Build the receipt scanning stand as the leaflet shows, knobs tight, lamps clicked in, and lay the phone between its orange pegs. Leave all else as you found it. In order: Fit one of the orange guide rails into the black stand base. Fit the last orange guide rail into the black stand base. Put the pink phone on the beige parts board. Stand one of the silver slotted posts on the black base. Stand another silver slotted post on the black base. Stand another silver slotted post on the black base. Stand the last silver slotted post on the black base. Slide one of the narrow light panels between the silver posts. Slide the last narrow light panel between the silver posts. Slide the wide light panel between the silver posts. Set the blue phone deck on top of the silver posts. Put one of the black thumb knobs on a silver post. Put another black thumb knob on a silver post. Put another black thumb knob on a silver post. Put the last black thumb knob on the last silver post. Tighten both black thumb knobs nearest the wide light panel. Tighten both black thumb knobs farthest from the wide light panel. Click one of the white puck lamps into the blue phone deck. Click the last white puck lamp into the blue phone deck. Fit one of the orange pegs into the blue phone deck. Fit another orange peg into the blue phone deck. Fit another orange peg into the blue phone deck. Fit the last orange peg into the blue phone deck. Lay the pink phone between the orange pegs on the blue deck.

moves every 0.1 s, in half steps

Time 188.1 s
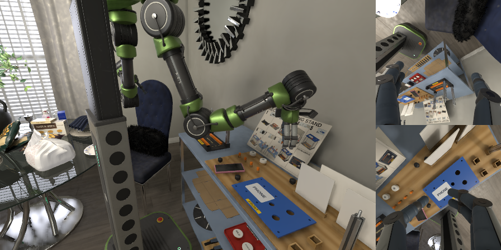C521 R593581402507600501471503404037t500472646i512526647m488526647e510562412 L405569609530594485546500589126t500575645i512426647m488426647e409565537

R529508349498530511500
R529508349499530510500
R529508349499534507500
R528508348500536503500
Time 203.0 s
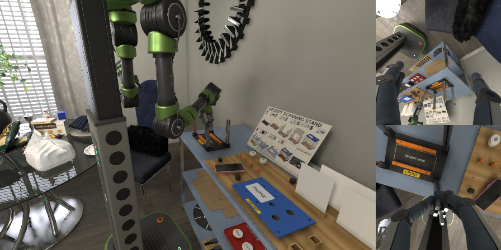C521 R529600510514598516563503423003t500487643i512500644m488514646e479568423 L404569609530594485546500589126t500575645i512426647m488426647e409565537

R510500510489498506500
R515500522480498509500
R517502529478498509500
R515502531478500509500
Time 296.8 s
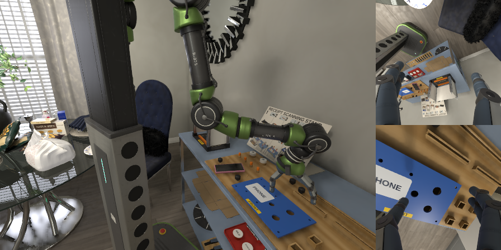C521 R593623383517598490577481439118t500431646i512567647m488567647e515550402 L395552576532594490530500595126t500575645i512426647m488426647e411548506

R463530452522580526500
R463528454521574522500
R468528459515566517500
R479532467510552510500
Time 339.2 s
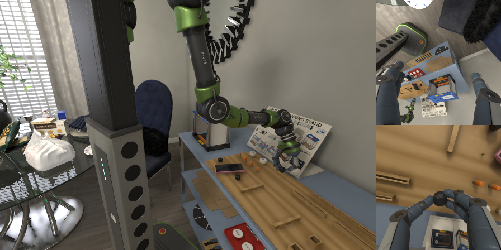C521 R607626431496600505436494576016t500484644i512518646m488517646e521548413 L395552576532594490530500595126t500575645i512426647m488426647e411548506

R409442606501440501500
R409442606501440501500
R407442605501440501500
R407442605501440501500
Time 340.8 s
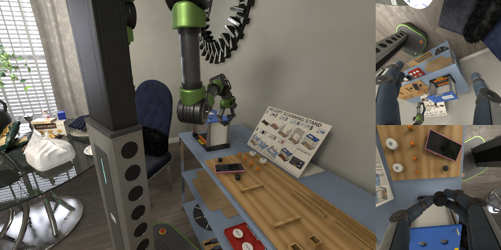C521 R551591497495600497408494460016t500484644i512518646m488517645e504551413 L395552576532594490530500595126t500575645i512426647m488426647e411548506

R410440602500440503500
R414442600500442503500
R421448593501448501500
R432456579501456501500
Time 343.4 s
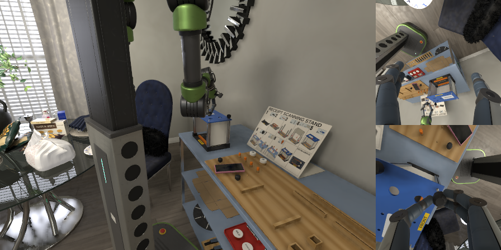C521 R533584518496600495433493426017t500483645i512517646m488517645e505549426 L395552576532594490530500595126t500575645i512426647m488426647e411548506

R499526499503500494500
R499526499
R501522499
R501518499501500499500
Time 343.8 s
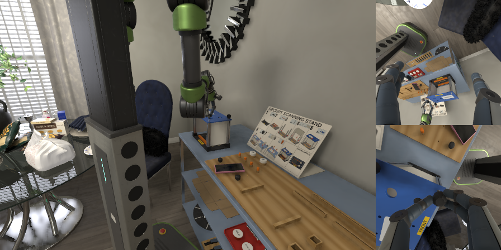C521 R533588519498600496433496426017t500483645i512517646m488517645e505549425 L395552576532594490530500595126t500575645i512426647m488426647e411548506

R500516497
R500514497
R498514496
R500512497
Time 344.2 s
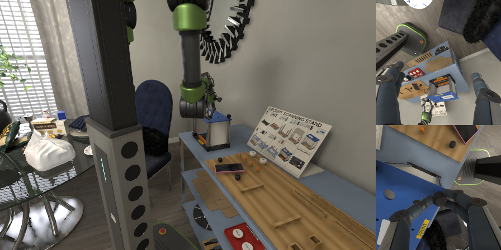C521 R533590519498600496433496426017t500483645i512517646m488517645e504549425 L395552576532594490530500595126t500575645i512426647m488426647e412548506

R500512497
R500510497
hold
Ri500486495m500489497
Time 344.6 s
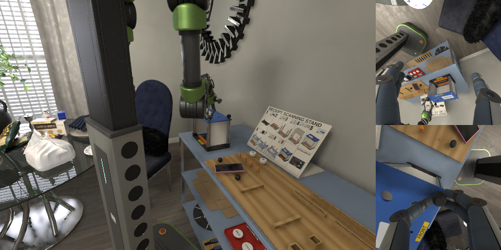C521 R533592519498600496433496426017t500483645i512517646m488517645e504549424 L395552576532594490530500595126t500575645i512426647m488426647e411548506

hold
hold
R501500496500516500500t500517493i500485495m500488496
R501500496500536500500t500519491i500483493m500486494
R501500496500572500500t500522490i500481493m500484494
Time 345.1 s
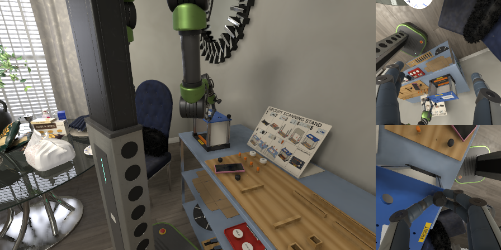C521 R533592519498600496426496433017t500483645i512517646m488517645e504549425 L395552576532594490530500595126t500575645i512426647m488426647e412548506

R501500496500608500500t500523489i500480492m500483493
R503500494500634500500
R503500494500648497500
R504500496500648497500
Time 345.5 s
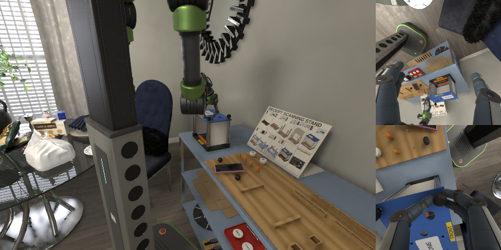C521 R533592518495600499400495494016t500484644i512517646m488517645e505547432 L395552576532594490530500595126t500575645i512426647m488426647e412548506

R503500494500636497500
R503500494499598499500
hold
hold
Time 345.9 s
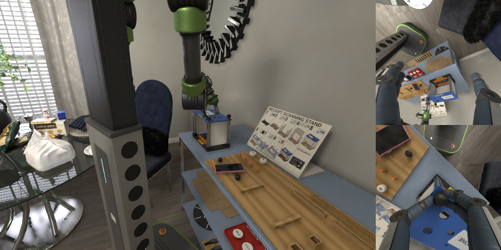C521 R533592518496600501410496544016t500484644i512517646m488517645e506545440 L395552576532594490530500595126t500575645i512426647m488426647e412548506

R500500497499508499500
hold
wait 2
Rt500517493i500485494m500487495
Rt500506498i500495499m500495499
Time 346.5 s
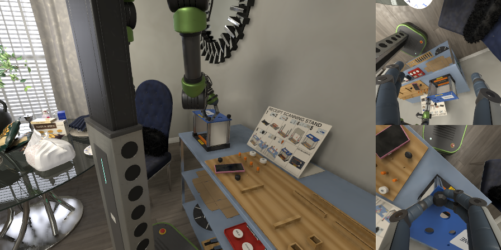C521 R533592518496600501411496546018t500483645i512518646m488517646e506544441 L395552576532594490530500595126t500575645i512426647m488426647e412548506

Rt500499500i500501500m500501500
Rt500498500i500502500m500502500
Rt500497500i500503500m500503500
Rt500497500i500504500m500504500
Rt500489500i500510500m500510500
Rm500509501
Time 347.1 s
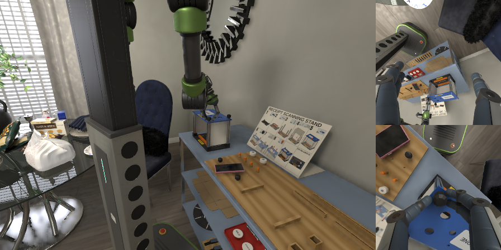C521 R533592518496600500411497546030t500477645i512524646m488523646e506544441 L395552576532594490530500595126t500575645i512426647m488426647e412548506

hold
Rt500497501
hold
hold
R501474501504496498500i500500501
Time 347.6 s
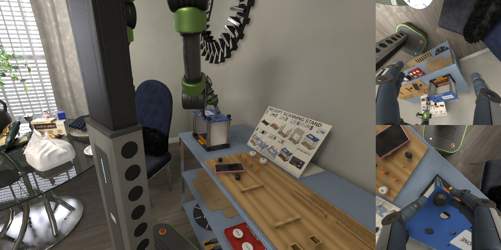C521 R533592518496600501411497546043t500469646i512530646m488529647e506544441 L395552576532594490530500595126t500575645i512426647m488426647e412548506

R503450503507492498500
R501442499503478500500
R500450494499464501500
R498466493496456502500
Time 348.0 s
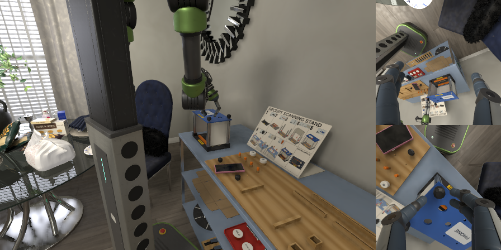C521 R534585518497600502407496538043t500469646i512530647m488529647e506545440 L395552576532594490530500595126t500575645i512426647m488426647e412548506

R497478494496454502500
R498486496497462500500
R500492497500470500500
R500496497500482500500
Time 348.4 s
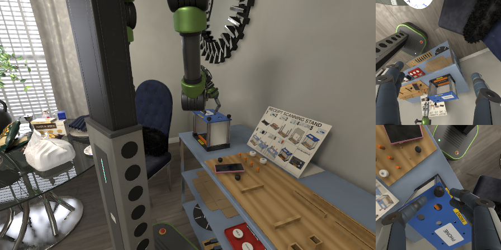C521 R533582518496600499401496517043t500469646i512530647m488529647e505545438 L395552576532594490530500595126t500575645i512426647m488426647e412548506

hold
hold
R500498497
hold
hold
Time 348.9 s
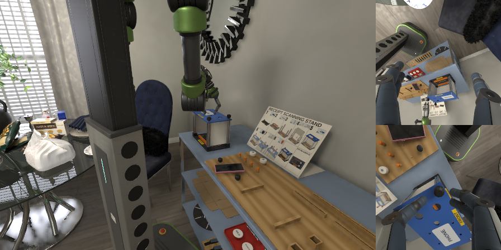C521 R533582518496600499401496513043t500469646i512530647m488529647e505545437 L395552576532594490530500595126t500575645i512426647m488426647e412548506

B501503499
B504510495
B508521490
B512532485
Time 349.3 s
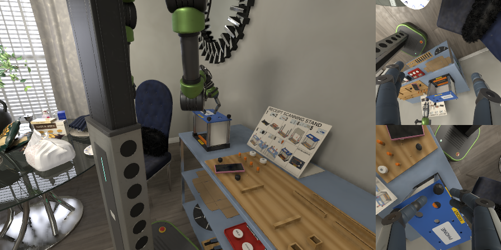C521 R533582521496600500401496515043t500469646i512530647m488529647e504545441 L396551581531594490532500595126t500575645i512426647m488426647e411548510

B516541481
B519549478
B522554476
B523556474
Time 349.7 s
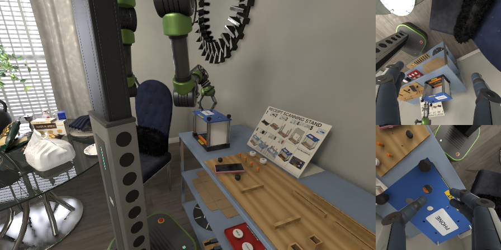C521 R530582537496600499402496521043t500469646i512530647m488529647e497545457 L397552606531594487538500592126t500575645i512426647m488426647e408548531

B523556474
B521554475
B519549477
B516542480
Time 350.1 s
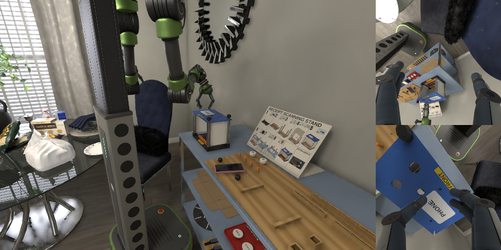C521 R529582553496600499404496528043t500469646i512530647m488529647e490545475 L401552631530594485544500590126t500575645i512426647m488426647e407548556

B513533484
B509523489
B505511495
hold
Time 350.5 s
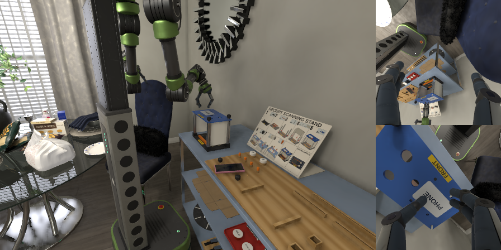C521 R529582559496600499405496530043t500469646i512530647m488529647e487546483 L403552641529594484547500588126t500575645i512426647m488426647e407548567

hold
hold
hold
hold
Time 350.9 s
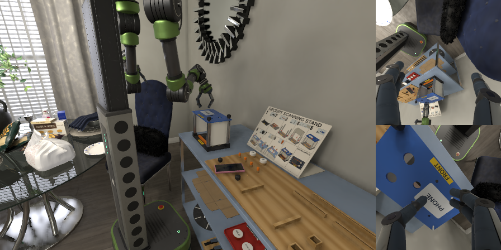C521 R529582557496600500405496530043t500469646i512530647m488529647e487545484 L403552639529594485547500588126t500575645i512426647m488426647e407548567

hold
hold
hold
hold
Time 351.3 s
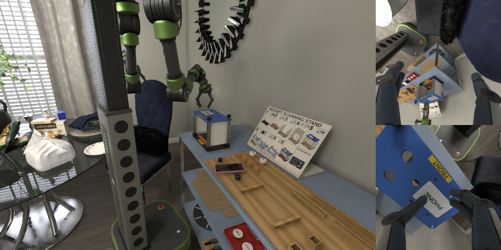C521 R529582558496600500405496530043t500469646i512530647m488529647e487545484 L403552640529594484547500588126t500575645i512426647m488426647e407548568

R508474477
R516454460500502500500
R533454427500504500500
R548470397501506501500
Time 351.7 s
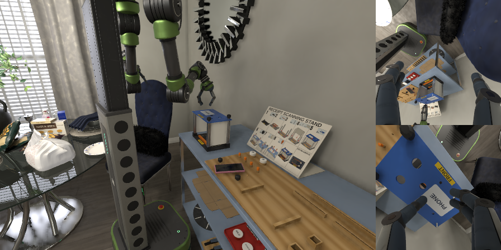C521 R532577552496600500405496531043t500469646i512530647m488529647e487546482 L403552640529594484547500588126t500575645i512426647m488426647e407548568

R558488371501506501500
R562496358501506501500
R560504354500506500500
R558514354500506500500
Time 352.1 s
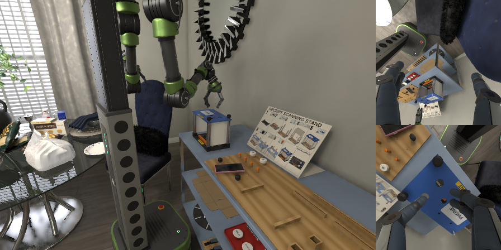C521 R540576534495600501406495534043t500469646i512530647m488529647e486549469 L403552640529594484547500588126t500575645i512426647m488426647e407548568

R551532358500506500500
R544548360500506500500
R532568366500506500500
R523584373500506500500
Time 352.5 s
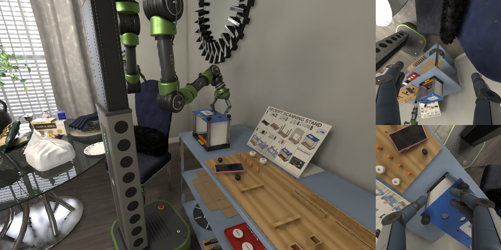C521 R548584510494600502407494537043t500469646i512530647m488529647e479551457 L403552640529594484547500588126t500575645i512426647m488426647e407548568

R510600384500506500500 L500498497
R501612394500508500500
R491622404
R486628413501506499500
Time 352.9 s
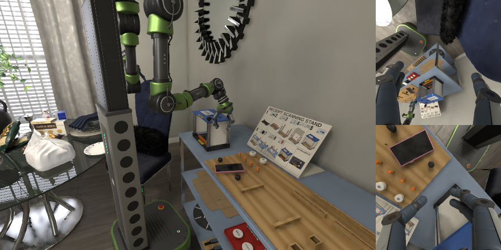C521 R549601494493600502409493540043t500469646i512530647m488529647e470550448 L403552640529594484547500588126t500575645i512426647m488426647e407548568

R483630418501506499500
R483628421501506499500
R484618427501506499500
R485604437501506499500
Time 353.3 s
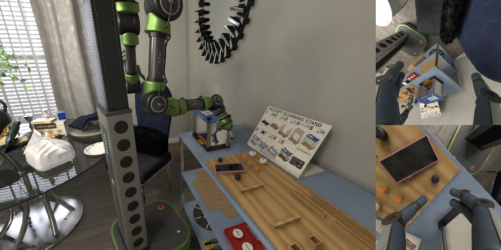C521 R547621483493600503410493543043t500469646i512530647m488529647e462549445 L403552640529594484547500588126t500575645i512426647m488426647e407548568

R487586455
R492566471
R497546486
R498532493500500500500
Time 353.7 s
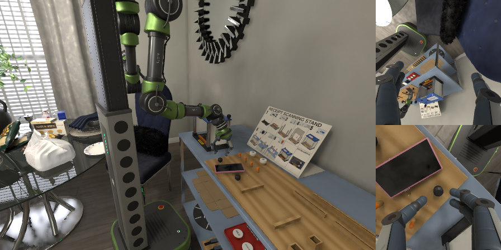C521 R546631478494600503411493544043t500469646i512530647m488529647e460549445 L403552640529594484547500588126t500575645i512426647m488426647e407548568

R500520497
R500514497
hold
hold
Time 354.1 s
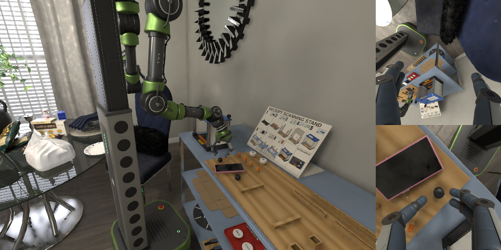C521 R546633478494600503411493544043t500469646i512530647m488529647e461549446 L403552640529594484547500588126t500575645i512426647m488426647e407548568

hold
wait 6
R499514501
R499528504
R499538504
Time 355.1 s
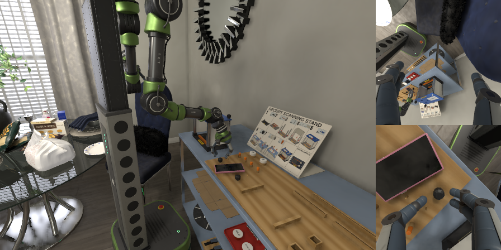C521 R546635479494600503411493544043t500469646i512530647m488529647e462549446 L403552640529594484547500588126t500575645i512426647m488426647e407548568

R499538501
R500534500
R501526499
R501518499
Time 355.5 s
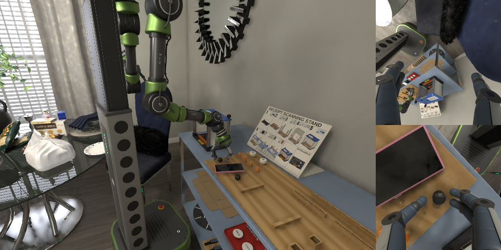C521 R546641479494600503411493544043t500469646i512530647m488529647e464550447 L403552640529594484547500588126t500575645i512426647m488426647e407548568

R500512497
hold
hold
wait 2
Rt500506500i500494500m500495500
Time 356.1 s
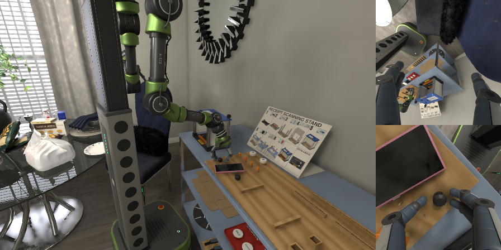C521 R546642479494600503411493544043t500469646i512530647m488529647e464550447 L403552640529594484547500588126t500575645i512426647m488426647e407548568

hold
Rt500506500i500494500m500495500
Rt500506500i500494500m500495500
Rt500506500i500494500m500495500
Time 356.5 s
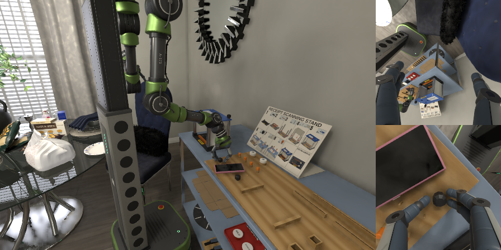C521 R546642479494600503411493544029t500477646i512523647m488523647e464550447 L403552640529594484547500588126t500575645i512426647m488426647e407548568

Rt500506500i500494500m500495500
Rt500506500i500494500m500495500
Rt500506500i500494500m500495500
Rt500502499i500498499m500499499
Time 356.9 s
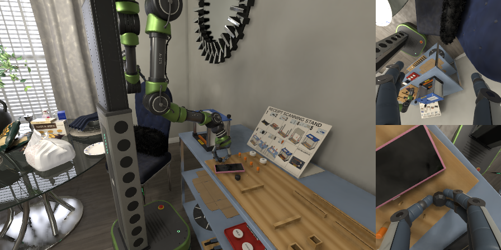C521 R546642479494600503411493544019t500482646i512517647m488519647e464550447 L403552640529594484547500588126t500575645i512426647m488426647e407548568

Rt500511495i500492496m500492497
Rt500520490i500484493m500485494
Rt500526486i500479491m500480492
hold
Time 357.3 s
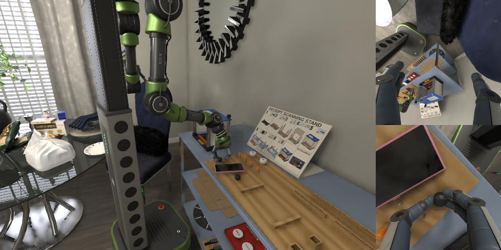C521 R546642479494600503411493544015t500485644i512516646m488518646e464550447 L403552640529594484547500588126t500575645i512426647m488426647e407548568

Rt500523489m500480492
Rt500522489
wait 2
R502468507500496500500
R506436517500492500500
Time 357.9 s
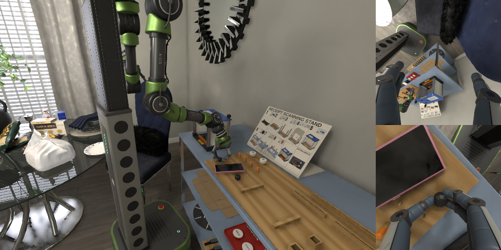C521 R546642479494600503411493544014t500486644i512516646m488518646e464550447 L403552640529594484547500588126t500575645i512426647m488426647e407548568

R515402539500482500500
R522384559500472500500
R526376574500464500500
R528372581500460500500
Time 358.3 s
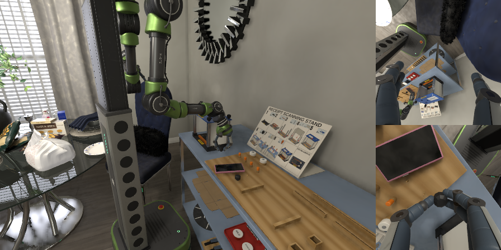C521 R548625487494600502406493533014t500486644i512516646m488518646e464550446 L403552640529594484547500588126t500575645i512426647m488426647e407548568

R530372583501458501500
R528370584501458501500
R527370585501458501500
R523372587501458501500
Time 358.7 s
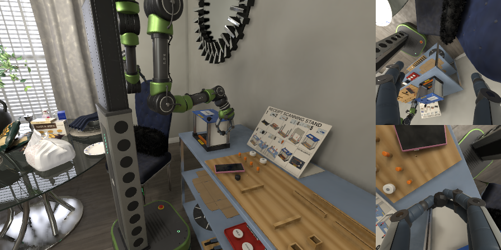C521 R553606500493600501401493512014t500486644i512516646m488518646e470551449 L403552640529594484547500588126t500575645i512426647m488426647e407548568

R514376593501458501500
R506382599500458500500
R492390608500458500500
R480400615500458500500
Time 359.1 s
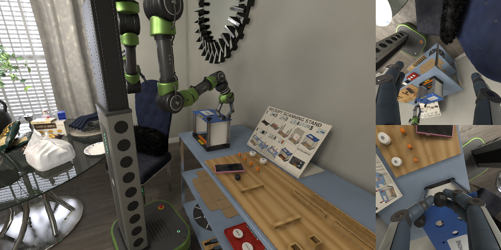C521 R555587515493600499401493489014t500486644i512516646m488518646e479551456 L403552640529594484547500588126t500575645i512426647m488426647e407548568

R463414621501460501500t500521490i500479491m500479491
R447428623501460501500
R432446625501460501500
R421460626501458501500
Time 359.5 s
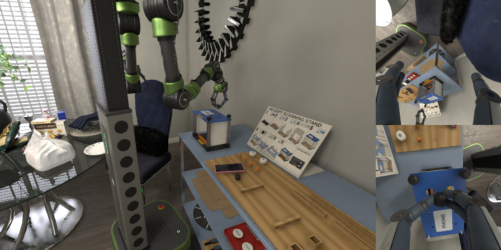C521 R548575534494600497405493468014t500485644i512516646m488518646e486550466 L403552640529594484547500588126t500575645i512426647m488426647e407548568

R412474623501458501500
R405484619501458501500
R400492618501458501500
R398496618501460501500
